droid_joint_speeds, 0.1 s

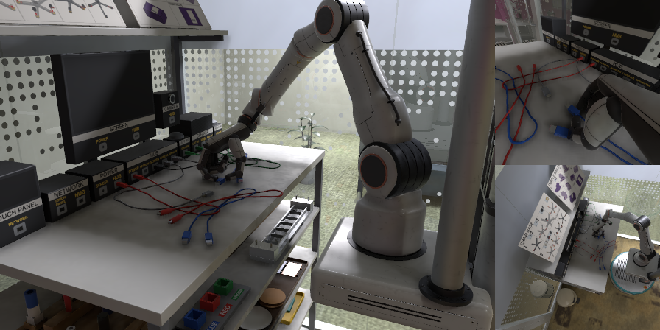R joints 36 26 104 29 77 -104, 549 -135 -3, -20 40 -89, 90 44 0, 7, tips 25 46 153, 26 87 156, 9 61 104, -14 57 92, -30 55 83. Torso joints 442. Base. Camera 2 884 415, 39 -87 -30, -91 -41 -1

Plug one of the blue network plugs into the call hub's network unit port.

[0.00, 0.00, 0.00, 0.00, 0.00, 0.00, 0.92, 0.000, 0.000, 0.000, 0.000, 0.000, 0.000, 0.000, 0.000, 0.000, 0.000, 0.000, 0.000, 0.000, 0.000, 0.000, 0.000, 0.000, 0.000, 0.00]
